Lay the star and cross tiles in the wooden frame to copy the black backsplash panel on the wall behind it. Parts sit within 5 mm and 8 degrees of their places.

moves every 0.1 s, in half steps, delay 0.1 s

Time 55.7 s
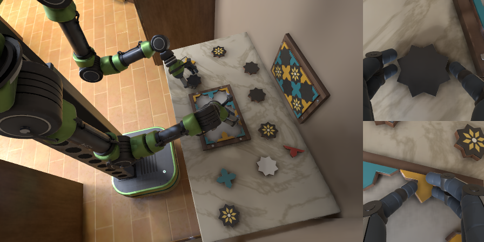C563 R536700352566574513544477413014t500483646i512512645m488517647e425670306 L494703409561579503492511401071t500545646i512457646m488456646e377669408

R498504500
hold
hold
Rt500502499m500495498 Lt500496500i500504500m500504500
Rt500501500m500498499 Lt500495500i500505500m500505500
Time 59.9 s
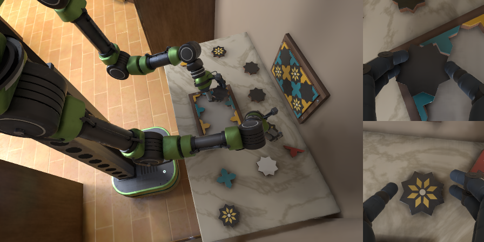C563 R571696337565574516535489407071t500455645i512543647m488543647e455662306 L525694380563578499472521406054t500537645i512472646m488461647e412669410

Lt500495500
R498500502 L498498500i500499500m500509499
hold
R498500500 Lt500494499
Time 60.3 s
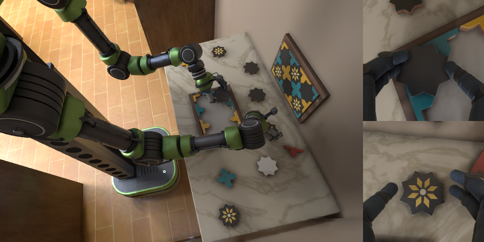C563 R571696337565574516535489407071t500455645i512543647m488543647e455662306 L525695380563578498472521406054t500538646i512471646m488461647e412669410

R498510502 L496502500i500501500m500511499
R498522502 L496508500502500498500t500493499m500511498
R498530502 L496512500m500510498
R498530500 L498514500
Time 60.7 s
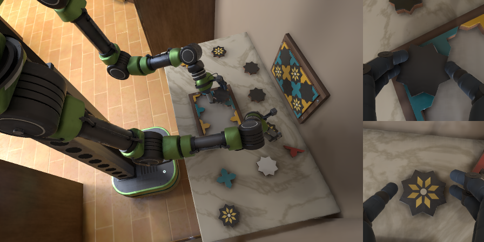C563 R571699337565574516535489407071t500455645i512543647m488543647e455663306 L525696380564577499472522406054t500538646i512472646m488462647e411669410

R498522500 L498514500t500494499
R498516500 L498514500i500499500m500509499
R498508500 L498512500t500495499
R498504500 L498508500
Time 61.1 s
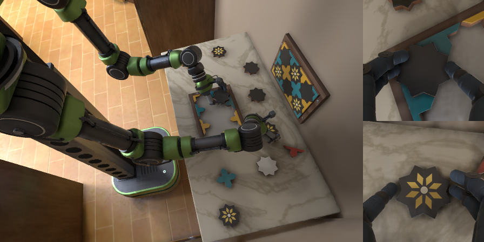C563 R571703337565574516535489407071t500455645i512543647m488543647e454663306 L525699380564577499472522407054t500538645i512472646m488461647e410669410

hold
R498502500 Lt500493500i500501500m500511499
Lt500492499m500512498
hold
Lm500510499
R498502500498500500500t500504500i500496500m500496500 Lt500495500m500508500
Rt500505500i500495500m500495500 Lt500498500m500503500
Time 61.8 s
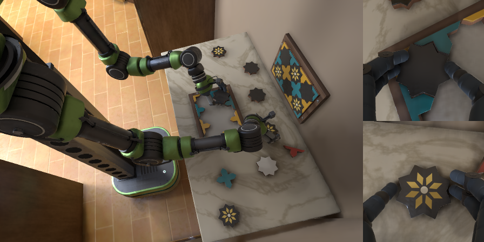C563 R571703337565574516535490407071t500455645i512543647m488543647e454663306 L525699380564577499472522407053t500537645i512472646m488461647e410669410

R498500500i500495500 Lt500501500i500499500m500499500
Rt500505500i500495500m500495500 Lt500502500i500497500m500498500
R498500500t500505500i500495500m500495499 Lt500504500i500496500m500497500
Rt500505500 Lt500505500i500495500m500496500
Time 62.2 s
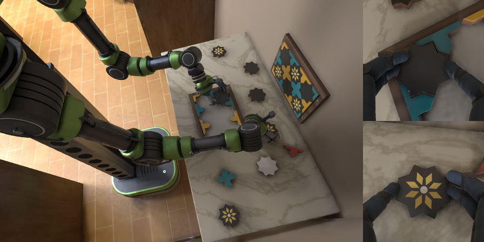C563 R571703337565574516535489407062t500459645i512538647m488538647e454663306 L525699380564577499472522407057t500539646i512471646m488460647e410669410

Rt500507499i500496499m500495499 Lt500503500i500489500m500498500
Rt500519497i500488498m500486498 Lm500501500
Rt500530492i500480495m500477495
R498492500t500527493i500483496 L498494500
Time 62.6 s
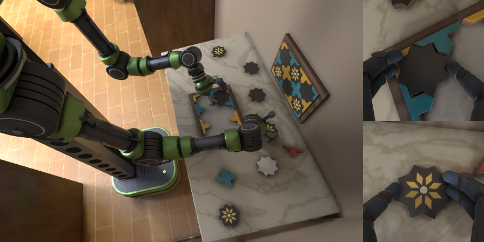C563 R571703337565574516535489407053t500463645i512529645m488539647e454663306 L525699380564577499472522406066t500542646i512461646m488458647e410669410

R498480500t500522495i500490498 L498488502
R492464504t500511498i500502501m500478497 L498480506500498500500
R484452508498498500500t500505500i500507503m500481498 L498474518500496500500
R460446521496492498500t500503500i500510503m500483499 L499468544498490500500
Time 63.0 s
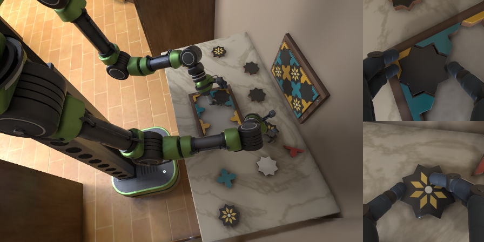C563 R570700338565574516535489407045t500468644i512518643m488543647e454663306 L525697381564577499473522406066t500542646i512459646m488459647e411669410

R436444535496484498500t500502500i500509502m500486499 L501464572498484500500
R411450549494478496500t500502500i500507501m500488499 L501464602496478500500
R393460559492474496500t500502500i500505501m500490499 L504466624494474500500
R383478566492472496500m500491499 L504474636494472498500
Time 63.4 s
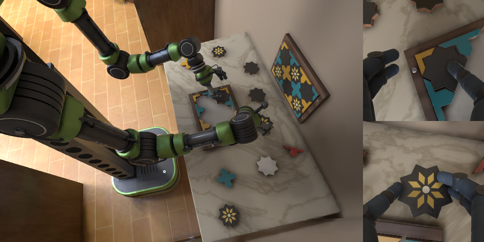C563 R559691344564574520544485411053t500464645i512528646m488540647e445666307 L526691394563577504482520404066t500542646i512459646m488459647e410669412

R381496568492472496500t500504500i500501500m500489499 L504482640494470498500
R387516564492472494500t500507499i500499499m500487498 L504492640494470498500
R397528555492474494500t500508499i500498500 L506502640494468498500
R421528543496480496500t500509499i500498500 L506512640494468498500
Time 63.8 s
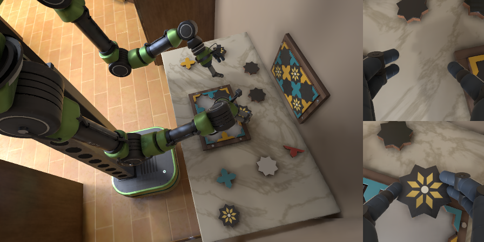C563 R538691356563573526557479421054t500463646i512529646m488539647e431669307 L527689419563577512500516401066t500542646i512459646m488459647e411669415

R446524529498486498500m500489499 L504520638496470498500
R470514514t500508499 L504528632496472498500
Rt500507499i500501500m500490499 L504530618496474498500
Rt500505499m500491499 L503526590498478498500
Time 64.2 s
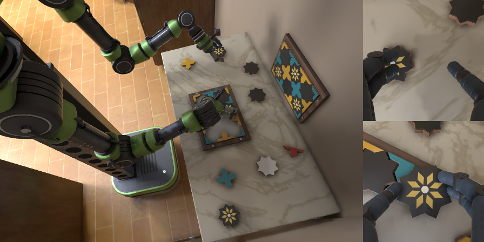C563 R529695361562573530563477426053t500463646i512528646m488539647e426670306 L528693443561577520517512402066t500542646i512459646m488459647e413669419

Ri500502500 L501520560498486498500
Rt500504499i500502500 L500510530500492498500
Rt500506499i500501500m500490499 L498504512
Rt500507499i500499500m500488498 L498498502
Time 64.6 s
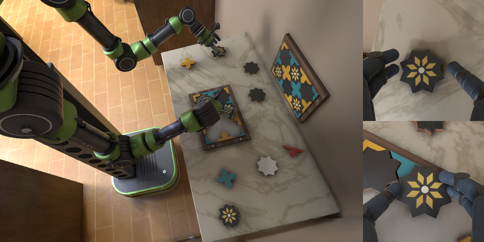C563 R529695361562573530563477426055t500462645i512529646m488539647e425670306 L528696454559577524526510404066t500542646i512459646m488459647e414668421

Rt500509499i500497500m500487498
hold
Rm500489499
Rt500508499i500501500
Rt500506499m500490499 L498498498
Rt500505500i500503500m500491499 L498498496
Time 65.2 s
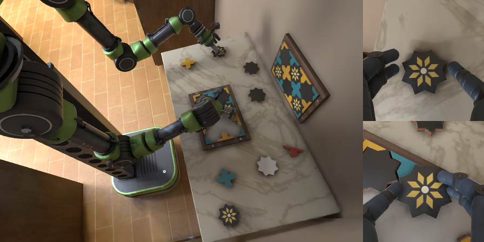C563 R529695361562573530563477426053t500463645i512527646m488539647e426670306 L528696454559577524526510404066t500542646i512459646m488459647e414668421

Rt500504500
hold
Rt500507499i500499500m500488498
Rt500509499i500497500m500487499
Rt500510498m500487498
R498502500m500489499 L498504500t500502500i500497501m500498500
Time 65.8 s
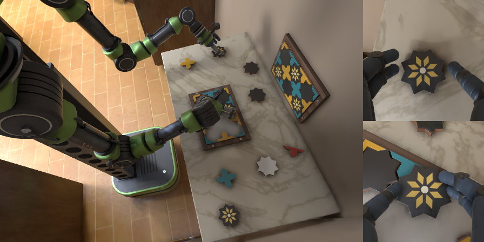C563 R529695361562573530563477426053t500463645i512528646m488539647e426670306 L528696454559577524526510404066t500542646i512459646m488459647e414668421

R498506500500500502500t500508499i500500499 L498516500
R496510500502502502500t500505500i500502500m500490499 L498526500t500502500
R496512500t500504500i500503500m500491499 L498530500i500499500
R496516500t500504500 L498526500
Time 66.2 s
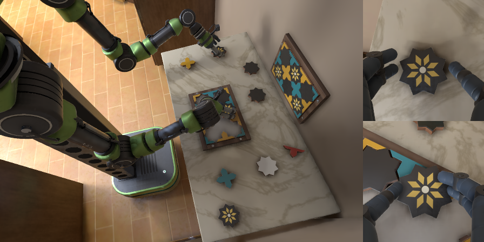C563 R529697361561573530563478425054t500463646i512528646m488539647e425670306 L528700454559577524526510404070t500544646i512457647m488457647e413669421

R498514500500500500500t500505499m500490498 L498518500
R498512498t500507499i500499500m500488498 L498512500
R500508498t500509499i500498500m500487498 L498506500
Ri500497500
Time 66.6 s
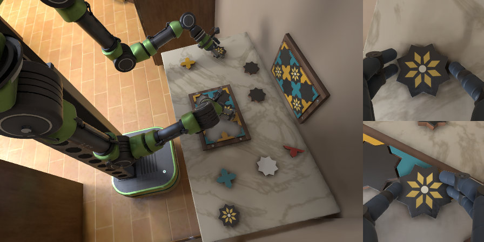C563 R529699361561573530563478425054t500463645i512529646m488539647e425670306 L528703454559577524526510404070t500544646i512456647m488457647e413669420

R498502500i500498500m500489499 L498502498
R498500500t500508499i500499500
Rt500506499i500502500m500490499
Rt500505499m500491499 Lt500501500
Rt500504499i500503500
Rt500502500i500501500m500496500 Lt500495500i500504500m500505500
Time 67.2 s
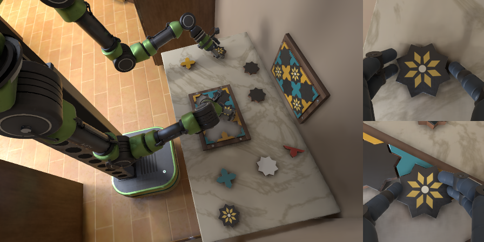C563 R529699361561573530563478425054t500463645i512529646m488539647e425670306 L528703454560577524526510404070t500544646i512456647m488457647e413669420

Rt500501500i500498500m500500501
Rt500499500i500499500m500502500 Li500505500
Rt500498500i500502500m500503500 L498500500t500495500i500505500m500500499
Rt500496500i500504500m500504499 Lt500495500i500505500
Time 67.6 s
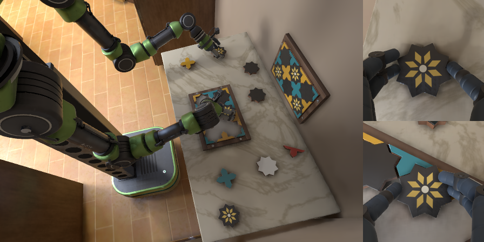C563 R529699361561573530563478425056t500461645i512528646m488541647e425670306 L528703454560577524526510404062t500541646i512461647m488461647e413669420

Ri500510500m500505499 Lt500495500i500504500m500499500
Ri500511501 Lt500489498i500508498m500510499
Rm500500499 Lt500477494i500516496m500520497
Rm500496500 Lt500472492i500520495m500527495
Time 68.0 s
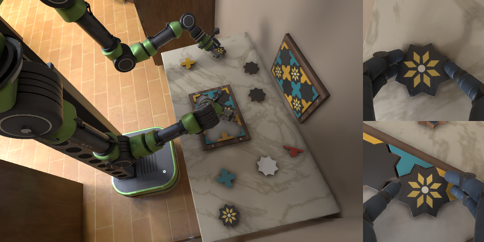C563 R529700361561573530563478425067t500458645i512539646m488545646e425670306 L528703454559577524526510404053t500535645i512470645m488460646e413669420

Lt500479495i500511498m500523496
R498496498 L498494500t500484497m500523497
R498492498 L498486500t500492499i500495502m500520498
R502484502 L498474496t500496500i500492502m500517498
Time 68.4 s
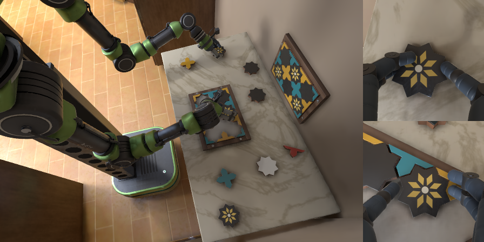C563 R529699361561573530563478425066t500458645i512541647m488541646e425670306 L528703454559577524526511404046t500532644i512481644m488457647e413669420

R508474506 L496462488t500497500i500491502m500515499
R528462518502504502500 L490454466502498500500t500498500i500493502m500512499
R556456533504510504500 L481452438504494500500t500498500i500494501m500510499
R589458553506514504500 L471454404504492502500t500498500m500509499
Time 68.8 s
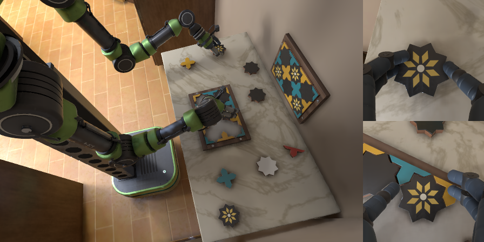C563 R534694364561574529561479424066t500458645i512541647m488541647e431669308 L527696449559577526527512404053t500536645i512471646m488460647e411669419

R615470568508518504500 L462458377506490502500t500497500
R627490576510520506500 L456464359506488502500t500494499i500501500m500511499
R627514574510522506500 L454472353506488502500t500491499i500503500m500513499
R607528563508518504500 L454482351506488500500t500490498i500504499m500513498
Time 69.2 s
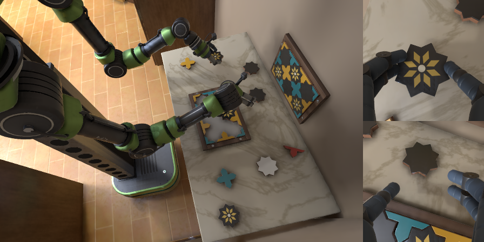C563 R555691376561575526553486416066t500458645i512541647m488541647e451663317 L520689426556576533534516407054t500537645i512470646m488461647e401670413

R577530545506512502500 L454492351506488500500
R544522527504508500500 L454502349504488502500t500492499i500501500m500511499
R518512512 L454510349504488502500t500494500i500498501m500510499
L454518355504488502500t500496500i500497501
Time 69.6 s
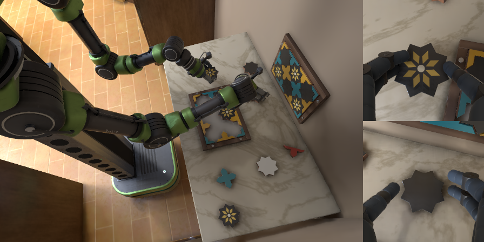C563 R566696383562575524547489413066t500458645i512541647m488541647e460658321 L512689400552575540541520411053t500536645i512472646m488460647e396671412

L456526363504490502500m500509499
L464526386504492502500t500496499i500498500
L475522416502494502500
L483514450
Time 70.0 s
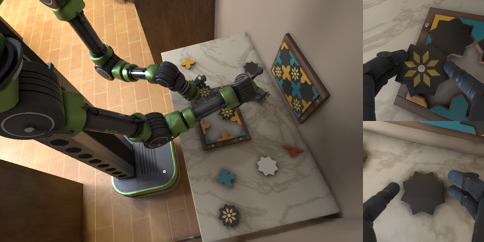C563 R566696383562574524547489413066t500458645i512541647m488541647e460658321 L506694379549575545546523414054t500537645i512470646m488460647e398671410

L492506476t500493499i500501500m500511499
Lt500491499i500503500m500512499
R498498500 Lt500490498i500503499m500513498
Lt500491499m500512499
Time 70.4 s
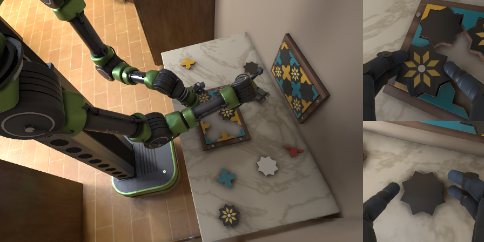C563 R566696383562574524547489413066t500458645i512541647m488541647e460658321 L505695376548575545546523414052t500536645i512472646m488460647e399671410

Lt500493500i500500499m500511499
Lt500494500i500498501m500510499
Lt500495500
L496498502t500496499i500498501m500509499
Li500498500
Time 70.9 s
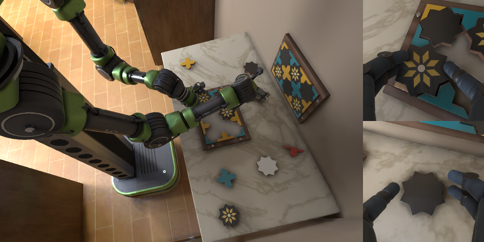C563 R566696383562574524547489413066t500458645i512541647m488541647e460658321 L505695376548575545546523414054t500536646i512471646m488460647e399671410

hold
L498500500t500495500i500499500m500510499
Lt500492499i500502499m500512498
Lt500490498i500504499m500513498
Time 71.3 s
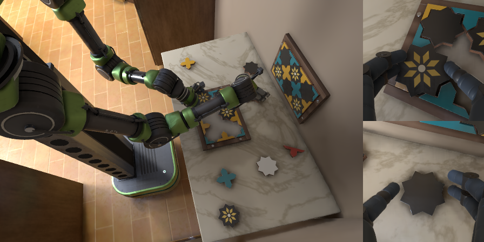C563 R566696383562574524547489413066t500458645i512541647m488541647e460658321 L505695376548575545546523414055t500537646i512469646m488461647e399671410

R498500500t500497500i500503500m500503500
R498510500 L498502498500498500500t500491499i500502500m500512499
R498522500 L500508494t500493500i500500501m500511499
R498530500m500501500 L500512494t500495500i500498501
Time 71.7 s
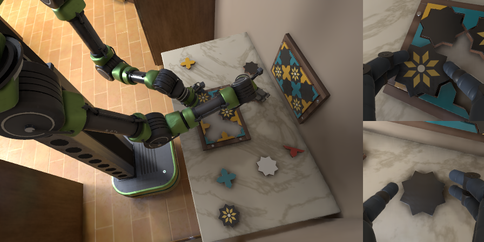C563 R566698383562574524547489413070t500456645i512543647m488543647e460658321 L505696376548575546546523414052t500536645i512472646m488460647e399671410

R498528500 L500514498m500510499
R498522500 L498516500t500496499i500497500m500509499
R498516500 L498514500t500497499m500508499
R498510500 L498512500
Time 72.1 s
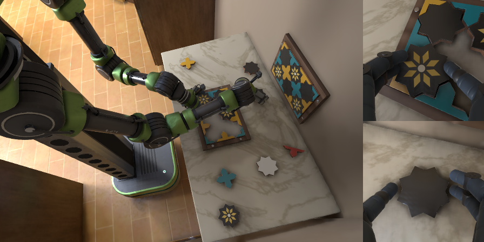C563 R566702383562574524547489413071t500455645i512543647m488544647e460658321 L505698376548575546547523414055t500537646i512470646m488460647e399671410

L498508500t500494499i500501500m500510499
R498502500 Lt500490499i500503500m500512499
Lt500488498i500505499m500514498
Lm500513498
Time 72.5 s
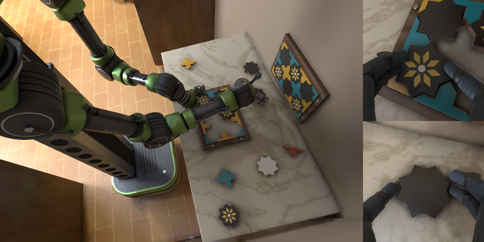C563 R566703383562574524547489413071t500456645i512543647m488544647e460658321 L505700376548575546547523414053t500536645i512472646m488461647e398671410

Lt500491499i500501500m500512499
Rt500499500 Lt500494500i500498501m500511499
Rt500504500i500496500m500496500 Lt500496500m500508500
Rt500505500i500495500m500495500 Lt500498500i500500499m500503500
Ri500495500m500495500 L498500500t500500499i500501499m500499500
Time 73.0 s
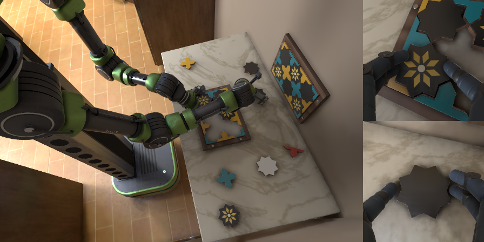C563 R566703383562574524547489413069t500456645i512542647m488542647e460658321 L505700376548575546547523414053t500537646i512472646m488460647e398671410

Rt500505500i500495500m500495500 Lt500502500i500499500m500498500
Rt500505500i500495500m500501500 Lt500503500i500497500m500497500
Rt500505500m500501500 Lt500504500i500495500m500496500
Rt500506500i500496500m500495500 Lt500505500i500489501m500495500
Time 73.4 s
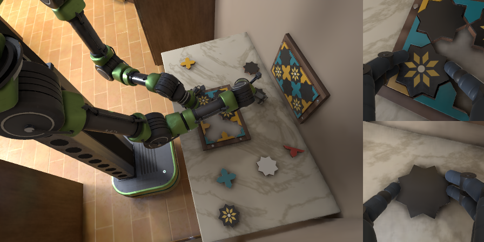C563 R566703383562574524547489413061t500460645i512536647m488540647e460658321 L505700376548575546547523414057t500538645i512471646m488458647e398671410

Rt500518497i500488498m500484498 Lt500505500i500489501m500498500
Rt500528492i500480495m500475495 Lt500505500m500502500
Rm500477495 Lm500504500
R500498498t500521495i500490498m500476496 Lt500504500
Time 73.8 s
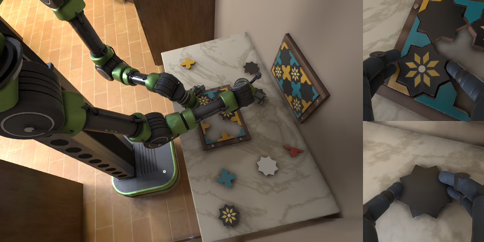C563 R566703383562574524547489413047t500467644i512521644m488541647e460658321 L505700376548575546547522414066t500542645i512460647m488456647e398671410

R500490498t500511499i500502502m500479498 L498496500i500499500
R498480498t500505500i500508503m500482499 L498490500
R494464494t500503501i500510503m500484499 L496480506
R486452486500498498500t500502500i500508502m500487499 L494470516500498500500t500499500
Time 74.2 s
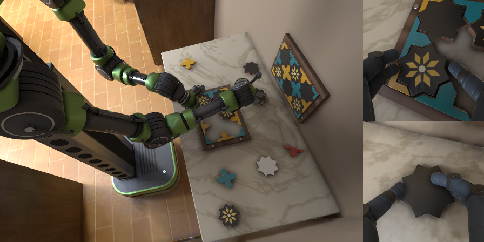C563 R566702383562574524547489413047t500467645i512519644m488542647e460658321 L505699376548575546547523414068t500544645i512459647m488458647e398671410

R467444462498494498500t500502500i500507501m500489499 L485462544498494500500t500498500
R449444437496490496500t500502499m500490499 L477458572498492498500
R431450409494486496500t500502500i500504500m500492499 L467460604496488498500
R416460391492484496500 L462466627496484500500t500499500
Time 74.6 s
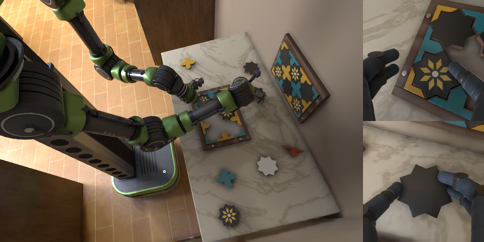C563 R560692375563574525551487415054t500463645i512529646m488539647e452663316 L502692384546576546549521416067t500543645i512459647m488458647e393671413

R406478381492482494500t500506499i500500499m500490499 L458476639496482500500
R404496377492482494500t500510498i500497499m500489498 L458488643496482500500
R410516381492484494500t500512498i500495499m500487498 L456502643496482500500
R419528393492486496500 L456514643496482498500
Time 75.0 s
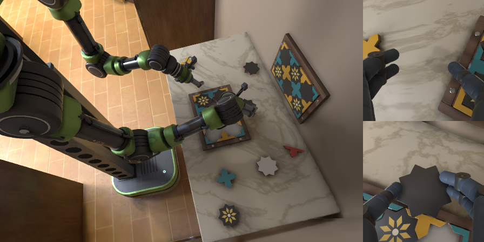C563 R545689354562573529559481421053t500463645i512529645m488539647e437668307 L495689409541577548558518420067t500543645i512459647m488458647e381669415

R437532419494488496500t500509499i500498500m500488499 L460526635496484498500
R455526445496492498500t500507500i500501501m500489499 L464534623496486498500
R476516470t500505500i500503501m500490499 L471532592498488500500
Rt500503500i500503501m500491499 L481524564
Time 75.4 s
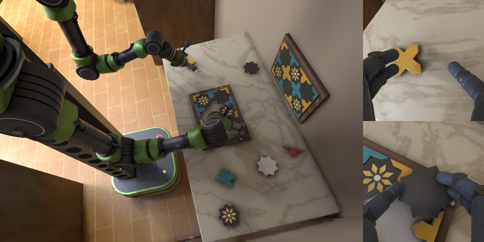C563 R534694341562572531563477426052t500464646i512527646m488540647e427670304 L489693432538579549565515425067t500543645i512459647m488458647e372668409

Ri500503500m500492499 L488514532500496500500
R498500500498500500500t500503499i500503500 L494506514
hold
Rt500506499i500499500m500490499
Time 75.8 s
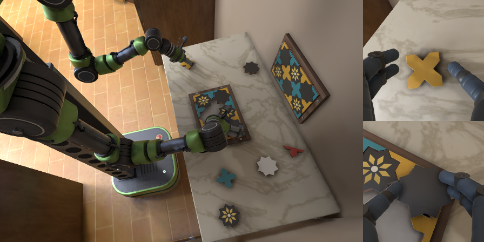C563 R534695340562573530563477426055t500463646i512530646m488539647e427670304 L487696438536579549567515427067t500543645i512459647m488458647e372667407

Rt500509499i500497500m500488499
Rt500512498i500494499m500486498 L498500500t500496500i500504500m500504500
R498502500502500500500t500511498i500496499 L498510500t500489500i500505500m500511500
R498508502504502502500t500509499i500498500m500488499 L498522500t500494500i500505500
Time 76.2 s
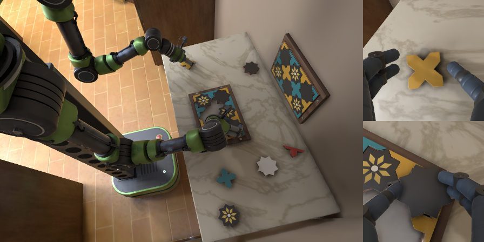C563 R534695340562573530564477426052t500464645i512526645m488539647e427670304 L487697438536579550567515427060t500539645i512462647m488462647e372667407

R496512502t500506499i500502500m500490499 L498530498t500495500i500505500m500505500
R496514502t500504500i500503501m500491499 L498528498t500497500i500505500m500503500
R498514500t500503500i500504501m500491499 L498524500t500499500i500501500
R498514500t500503500m500492499 L498516500t500494499i500504499m500506499
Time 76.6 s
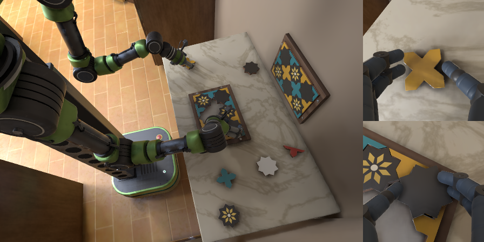C563 R533697340561573531563479425053t500463645i512528646m488540647e426670304 L487701438536579550567515427049t500534645i512466647m488468647e371667407

R498510498i500502500m500492499 L498510500t500498500i500503500m500501500
R498508500t500506499i500500499m500490499 Lt500494499i500505499m500504499
Rt500507499i500499499 L498502500t500501500i500501500m500498500
Rt500508499i500498500m500489499
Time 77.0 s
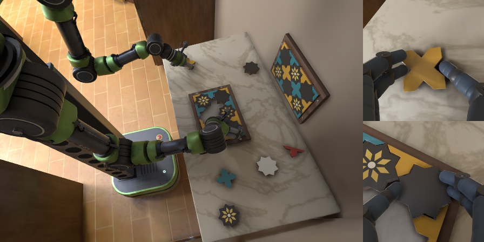C563 R534699340561573531563478425054t500463645i512529646m488539647e426670304 L487703438536579550567515427042t500530645i512470646m488471646e371667407

Ri500498500 Lt500503501
hold
Rt500507499m500489499 Lt500503501
Rt500505499i500501500m500492499 Lt500497500i500503500m500504500
Rt500502500i500501500m500497500 Lt500496500i500504500m500505500
Rt500499500m500501500
Rt500498500i500502500m500502500 Lt500496500i500504500m500505500
